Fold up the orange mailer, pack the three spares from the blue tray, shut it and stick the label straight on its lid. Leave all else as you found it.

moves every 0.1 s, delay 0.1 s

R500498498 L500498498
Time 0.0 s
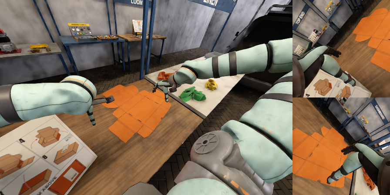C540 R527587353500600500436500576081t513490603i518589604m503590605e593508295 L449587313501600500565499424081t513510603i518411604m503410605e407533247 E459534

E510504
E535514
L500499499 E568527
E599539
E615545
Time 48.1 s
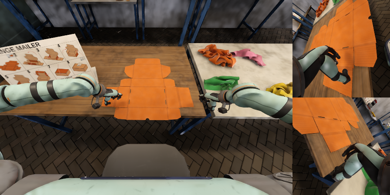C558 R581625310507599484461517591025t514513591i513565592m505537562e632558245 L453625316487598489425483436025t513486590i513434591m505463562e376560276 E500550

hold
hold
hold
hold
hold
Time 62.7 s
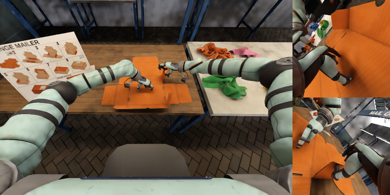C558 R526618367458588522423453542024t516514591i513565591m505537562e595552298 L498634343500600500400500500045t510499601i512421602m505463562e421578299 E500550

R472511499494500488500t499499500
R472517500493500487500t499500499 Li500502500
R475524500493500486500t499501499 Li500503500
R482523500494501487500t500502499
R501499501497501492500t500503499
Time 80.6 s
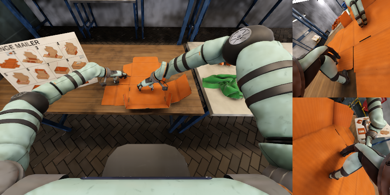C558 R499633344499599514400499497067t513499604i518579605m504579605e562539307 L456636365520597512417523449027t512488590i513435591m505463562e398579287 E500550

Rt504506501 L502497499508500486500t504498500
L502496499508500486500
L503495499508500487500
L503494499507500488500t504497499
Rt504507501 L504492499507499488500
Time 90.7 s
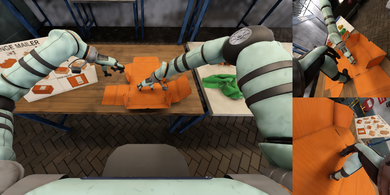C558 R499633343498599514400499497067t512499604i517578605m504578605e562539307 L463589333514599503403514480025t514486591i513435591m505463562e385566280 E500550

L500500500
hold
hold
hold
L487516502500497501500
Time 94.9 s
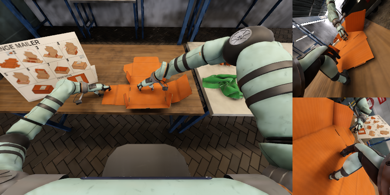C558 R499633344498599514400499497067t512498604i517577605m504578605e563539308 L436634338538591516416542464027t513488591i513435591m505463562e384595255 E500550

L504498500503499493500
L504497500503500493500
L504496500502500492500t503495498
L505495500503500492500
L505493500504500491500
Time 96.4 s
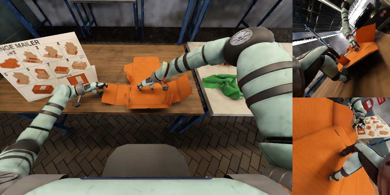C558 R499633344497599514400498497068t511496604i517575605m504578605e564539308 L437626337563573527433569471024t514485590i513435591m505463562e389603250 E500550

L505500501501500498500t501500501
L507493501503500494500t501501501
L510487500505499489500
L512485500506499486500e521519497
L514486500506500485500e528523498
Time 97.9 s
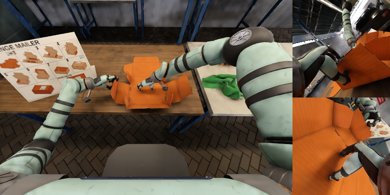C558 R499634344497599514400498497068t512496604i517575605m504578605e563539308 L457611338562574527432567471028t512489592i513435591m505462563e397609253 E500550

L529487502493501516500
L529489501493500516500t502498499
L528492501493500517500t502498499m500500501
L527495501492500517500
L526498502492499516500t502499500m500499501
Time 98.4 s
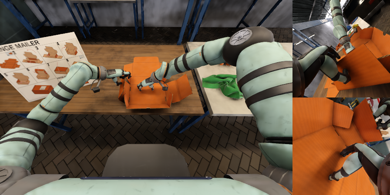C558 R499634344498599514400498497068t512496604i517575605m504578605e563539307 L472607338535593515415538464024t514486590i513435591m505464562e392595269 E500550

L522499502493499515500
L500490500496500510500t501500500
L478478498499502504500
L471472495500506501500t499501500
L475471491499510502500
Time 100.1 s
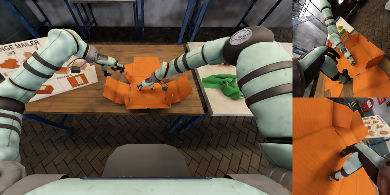C558 R499633343498599514400498497068t511496604i517576605m504578605e563539307 L463589333514599503403514481027t514488592i513432594m505463565e387572280 E500550

Lt499521509i503481507m499456537
Lt500517504i503489503m499453523
Lt500510500i503497501m500472507
Lt499504499i502499500m500485500
Lt499501500
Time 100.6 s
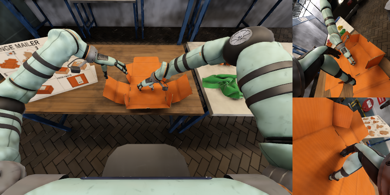C558 R499633343498599514400498497068t511496604i517576605m504578605e563539307 L463589333514599503403514481081t514509604i517412604m503417606e387572280 E500550

hold
Lm500498500
hold
hold
R501509499 L504511519499503503500t500491501i500503500m500505500
R501510499 L508522539499506505500t500489501i500508500m500511500
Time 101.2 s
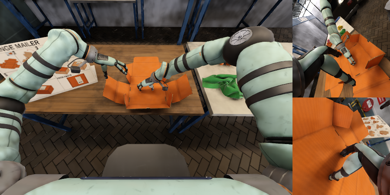C558 R499634344498599514400498497068t511497604i517576605m504578605e563539307 L463589334513599503403514481081t513510603i517415605m503410605e387572280 E500550

R501510499 L510526547499507506500t500487501i500508500m500511500
L510527546499507507500t500488500i500506499m500512500
L509528543500507507500t500488500i500507499m500512500
L507529538501506506500t500488500i500509500m500512500
L505529524502504504500t500488500i500510500m500512500
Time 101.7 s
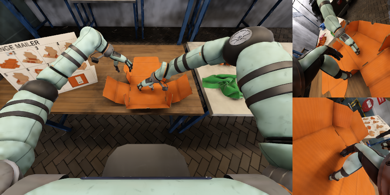C558 R499634343498599514400498497068t511496604i517576605m504578605e562539307 L468605358503600499400503495050t513491605i517428606m504429605e407573296 E500550

L502528511t500491500i500511500m500511500
L500528504501500501500t500497500i500505500m500506500
L500526501t500497500i500506500m500504500
L500516500t500494499i500506499m500502499
Lt500499500i500503500m500501500
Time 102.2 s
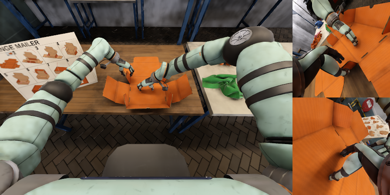C558 R499634343498599514400498497068t511496604i517576605m504578605e563539307 L469620362500600499400500497028t513481605i517440606m504441606e417577298 E500550

L500500500
Lt500499500i500503500m500502500
Lt500496500i500506500m500505500
Lt500495500i500506500m500505500
Lt500496500i500506500m500505500
Lt500496500i500506500m500505500
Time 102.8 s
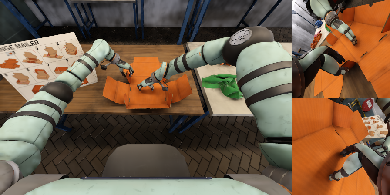C558 R499634343498599514400498497068t511496604i517576605m504578605e562539307 L468620362500600500400500497018t513476605i517447606m504445605e417578298 E500550

Lt500496500i500506500m500505500
Lt500495500i500507500m500505500
Lt500495500i500507500m500505500
Lt500495500m500505500
Lt500495500m500506500
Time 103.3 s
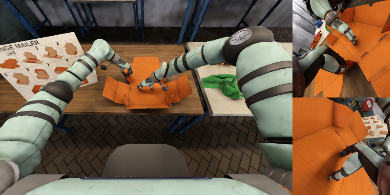C558 R499634343498599514400498497068t511496604i517576605m504578605e562539307 L468620362500600500400500497004t513470605i517455606m504453606e417578298 E500550

Lt500493498i500505498m500501499
Lt501483493i499511495m500503497
Lt503475488i498517492m500505496
Lt503473486i498517491m500506496
Lt503472486i498518490m501506497
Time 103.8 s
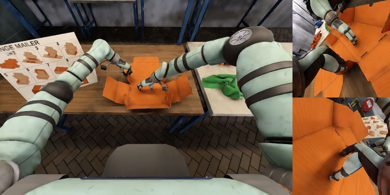C558 R499634343498599514400498497068t511496604i517576605m504578605e562539307 L468620362500600500400500497000t513469605i517459605m503457604e417578298 E500550

L500497496502500500500t503473487i497519490
L500496491503500500500t503474487
L499496487504500500500
L500496484505501500500
L500497482506501500500
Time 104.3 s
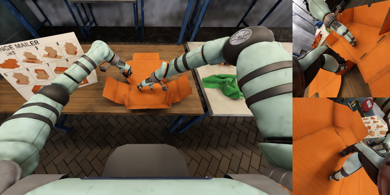C558 R499633343498599514400498497068t511496604i517576605m504578605e562539307 L469619359500600504400500497000t513468604i518458605m505457604e412580295 E500550

L500499480505500500500
L501501479505500500500
L501504479505500500500
L501507480505500500500
L501509481505500500500t506473487m499506498
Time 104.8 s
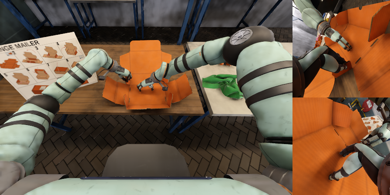C558 R499633343498599514400498497068t511497604i518576605m504578605e563539307 L469619350500599517400501497000t512468604i518459605m505457603e403585287 E500550

L500512483505501501500
L500513485505501501500e495515484
L500514488504500500500
L500513491503500500500
L500510494t508473487
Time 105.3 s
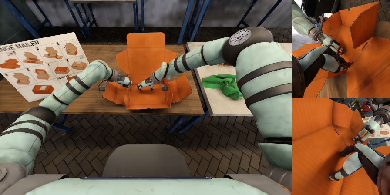C558 R499634344498599514400498497068t511497604i518576605m504578605e562539308 L469624342500596528400501497000t510468604i518459605m503457604e398592279 E500550

L500505498500500500500
hold
hold
L499504498500499501500t510466480i496523487m501510495
L498505497501498501500t510464478i496525485m501511494
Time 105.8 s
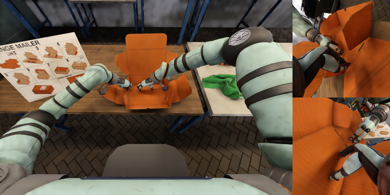C558 R499634344498599514400498497068t511497604i518576605m504578605e562539308 L469626341500595530400501497000t511468604i518459605m503457604e398593277 E500550

Re494506501 Lt511464477
Re488502501 L499503499499499500500
Re486501501
Re485500500
Re482501500 Lm498512493
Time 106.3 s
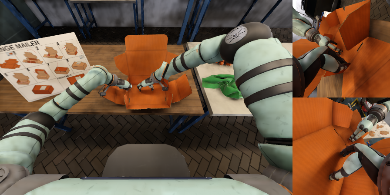C558 R499633343498599514400498497068t511497604i518576605m504578605e559537307 L469627340499595532400501495000t511467604i518459605m507457604e397594275 E500550

Re479500499
R502504498t501508500i500500501m500498500e485497499 L500502498
R505486492498503501500t502512501i500497501m500496500e501483497 L499505498
R507466484496506502500t502516501i500492501m500495500 L499507497t513464477m501512493
R511455475495508503500t501498500i500501500m500501500
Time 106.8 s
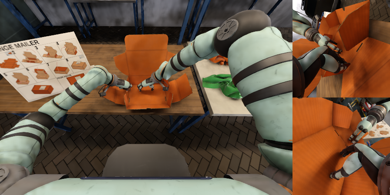C558 R500631341498599512400498499061t512503604i518576606m504577605e553530305 L469627339499595531400501496000t510467604i518460605m503456604e397594274 E500550

R513456467494510505500
R513460463494511506500
R508475474495508504500
R503491490
hold
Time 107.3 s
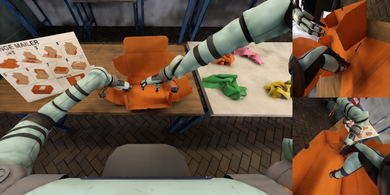C558 R505611327491600505402491516063t513502605i518577606m504577605e571514299 L468628338499595532400501495000t512467604i518459605m506457603e396595274 E500550

R499499500500500500500 L499499500500500500500
hold
hold
R501499498
hold
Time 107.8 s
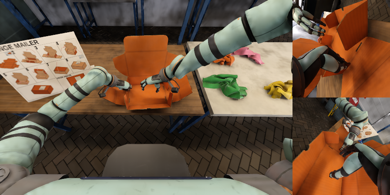C558 R505611326491600504402491517063t513501605i518577606m504577605e571513298 L469628338499595532400501495000t512467604i518459605m506457603e396594273 E500550

Lt512464476m498512493
R502496495499501500500 L500503498
R504492489499502501500 L499506498498500501500
R499492476499506503500 L499506498
R493495460498511505500e568559497 Le502501501
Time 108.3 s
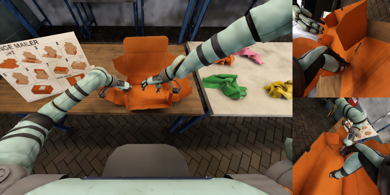C558 R506610324491600504402490518063t513501605i518577606m504577605e574512297 L469628338499595531400501495000t513467604i518459605m505457603e397595273 E500550

R491498453500514506500e564581495
R489500453503516507500
R486501459503515507500
R488500474502510505500
R492500484501505503500
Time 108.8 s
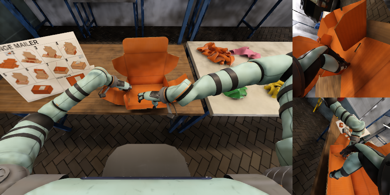C558 R500609302482598509411480542063t513501605i518577606m504577605e597547296 L468629338499595531400500495000t513467604i518459605m505457603e396595273 E500550

R496501488501503502500
R497501489501503501500 Lt513464476m499512494
R496501490500503501500
R496501489500503501500
R496500489501503502500 Lm501511494
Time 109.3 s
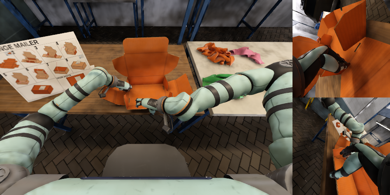C558 R497609296480597512416477548063t513501605i518577606m504577605e596556296 L468629338499595531400500496000t513467604i518459605m504456604e396595274 E500550

R488500484502501503500e496550490
R486499483502500503500e496601465 Lm502510495
R498505491500504501500e496619437 Lm503508497
R501524495501508501500e492591435
R491538493502508502500e489555451 Li496526484m501511494
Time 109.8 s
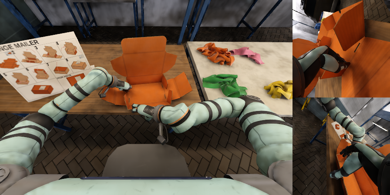C558 R493610289477596514419473552063t513501605i518577606m504577605e594592283 L468629338499595531400500495000t514467604i518458605m503457604e396595273 E500550

R485540499503505502500e490529471
R485533510502503502500
R489513521 Lm502509495
R492493528 L499501499501500500500
R494486530 L499502499506500500500
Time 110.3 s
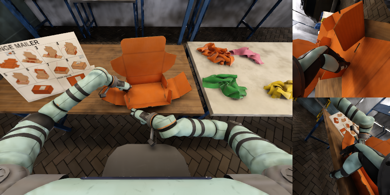C558 R488627293476595518424470558063t513501605i518577606m504577605e589607270 L468629338499595531400500496000t515467604i518458605m502457604e397595274 E500550

R496487527 L500502498512500501500
R498492516 L500503497515499501500t510465477i496527484m502510495
L500503497515499501500
L500502496515500501500
Rm499502501 L501502497515500501500
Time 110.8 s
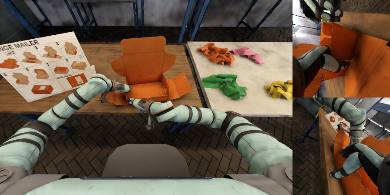C558 R486622304476595518424470558063t513501605i518577606m504576605e587602278 L468629338498587550400500495000t515467604i518458606m502457605e395600267 E500550

L505502497513500501500
R504498497501500501500m499502500 L509501497509500501500t509465477m502511493
R522496488502500502500 L507501498505500500500
R540493480503500504500e545492474
R549494481504499505500e555482469
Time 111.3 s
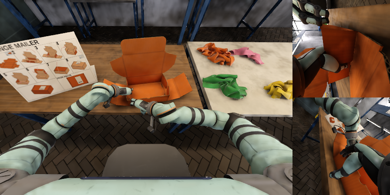C558 R490622302474595520425468557064t513501605i518577606m503578605e592602275 L471629337497575566400501496000t516467604i518458606m504458604e397605260 E500550

R553496488503499504500m501499500
R554498495502499503500
R553498500502498503500
R553499502502497502500
R553499503502498502500 Lt507465478m500511493
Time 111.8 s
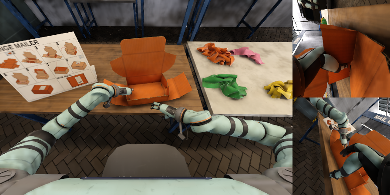C558 R517620297467591524426459554064t513501605i518577606m504578605e620586256 L471629338497575566400501496000t516467604i518458606m505458604e397605260 E500550

R554499503502498503500
R554499503501498503500
R554499503501498502500
R554499503502498502500
R553500504502498503500
